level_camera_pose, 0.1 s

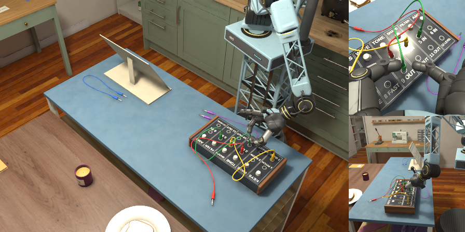R 326 1205 1094, -72 69 -4, -5 0 100, 21, tips 0 -23 158, 30 125 157, 0 21 160, -30 124 157. Base. Camera 1325, 0 70 71, 100 0 0
R581801524428569496495500600021t500500500i500500500m500500500r500500500 B500500500

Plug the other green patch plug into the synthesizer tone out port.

R581801523428569496495500600019t500502500m500498500
